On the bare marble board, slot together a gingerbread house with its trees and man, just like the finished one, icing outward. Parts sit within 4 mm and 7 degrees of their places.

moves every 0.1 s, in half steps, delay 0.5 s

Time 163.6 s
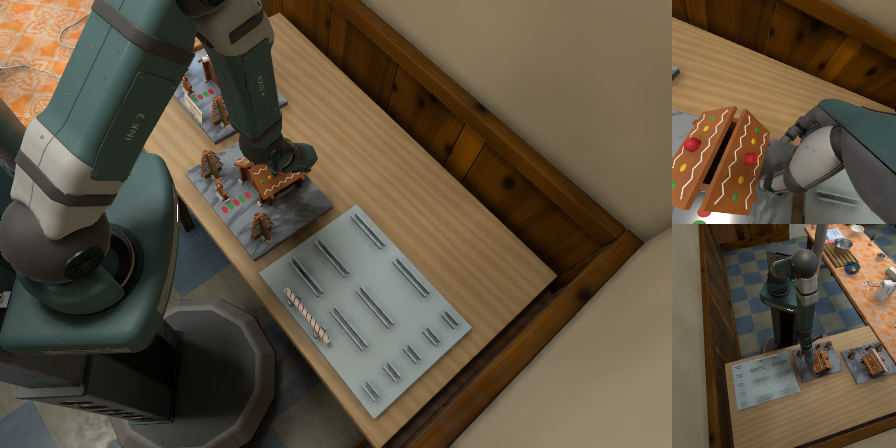C563 R491713387472595515590521539039t515511626i514587628m506543574e469572352

R502492494501506503500t501504501i500495501
R504484486502514505500i500494501
R505488467503528512500t500508501i500494501
R509496449504544517500t500507500i500499499
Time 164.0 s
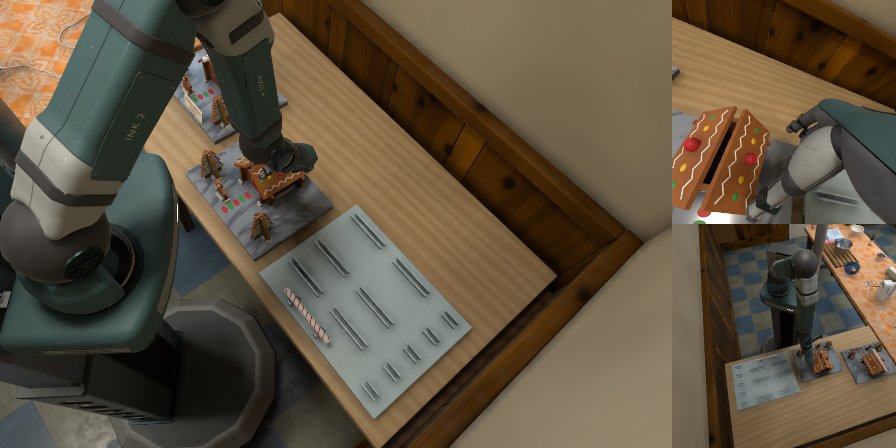C563 R491713387472595515590521539070t515488623i515604624m506543574e469572352

R512506436506556522500
R514512428508564523500t500505500i500504498
R513516425508568523500t500506500
R513516425506568522500t500506498
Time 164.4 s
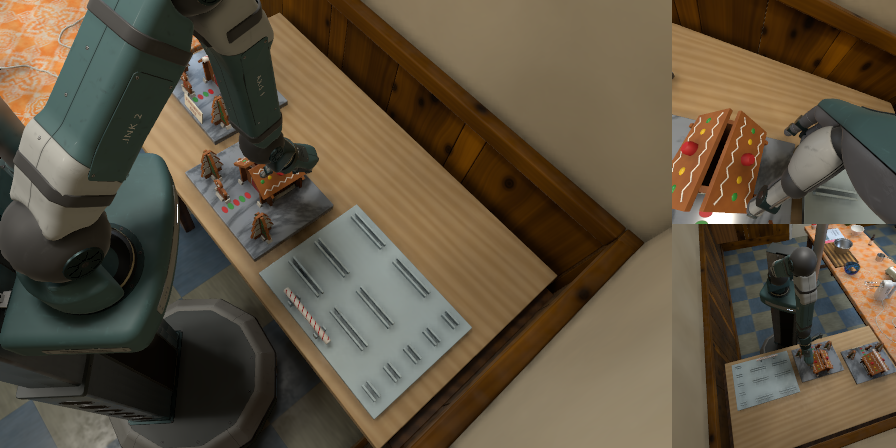C563 R491711386470594518592523533063t515492624i515596627m506543574e469571351

R511514424506568522500t500506496i500509498
R511514424507570520500t500506493
R508514425507570520500t500504494
R507514427506568518500t500504493
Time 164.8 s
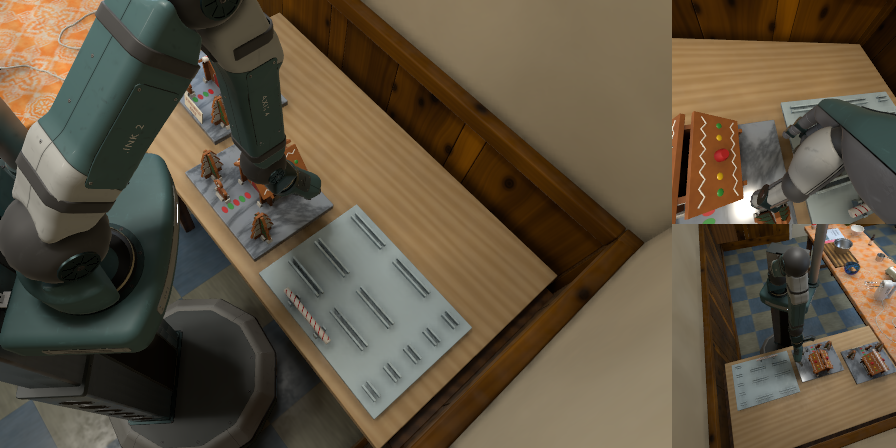C563 R493713373467588536593537495054t515499624i515593627m506543574e473570345

R507514427506568518500t500505491
R509514428506570518500t500505492
R508514430504570517500t501507493
R508512431504570515500t501510496
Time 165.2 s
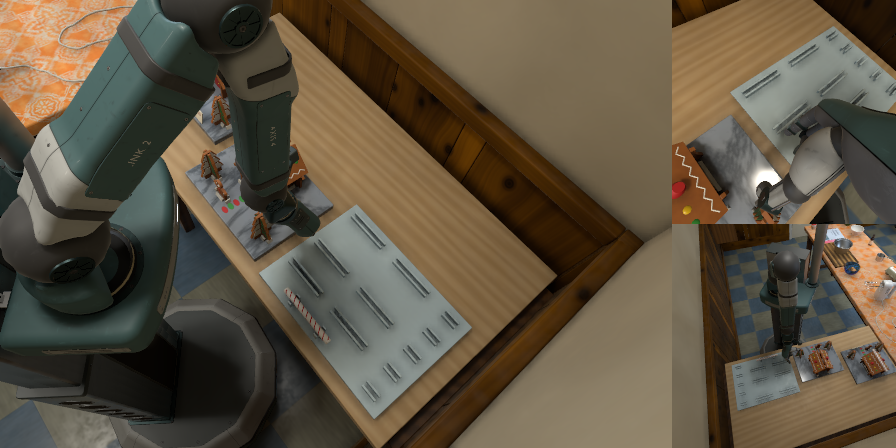C563 R495715359477581555572551454049t516508619i515600626m506543574e479571339

R505512433504570515500t501509498
R507512433503572514500
R507512433503572514500t501504500
R508512436503570514500t501503500
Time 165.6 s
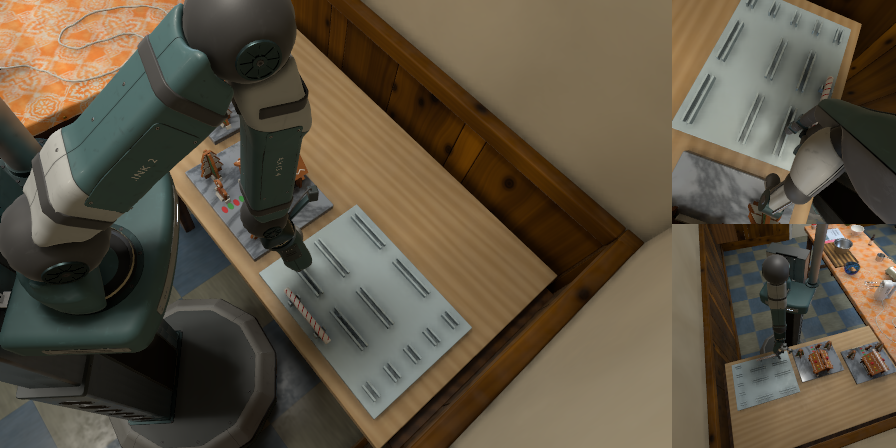C563 R497718345498577564535561429043t516514609i515601625m506543574e485573332

R505516437501570513500t500503500
R506522440501568513500
R508538451500558511500
R507554464499542508500
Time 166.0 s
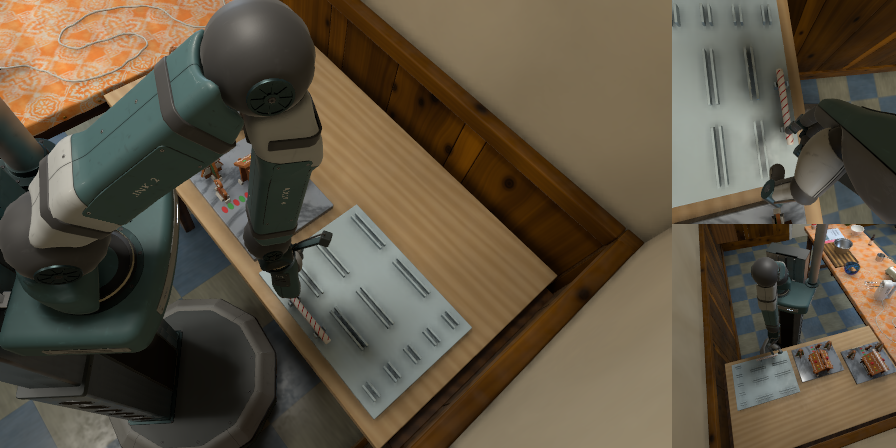C563 R499721331523576561489564424034t517523607i515601625m506543574e489574324

R504552480500522504500
R501538494499508502500t500501498i500492502m500500499
R500518500t500500499i500497500m500501500
Ri499498500m500501500
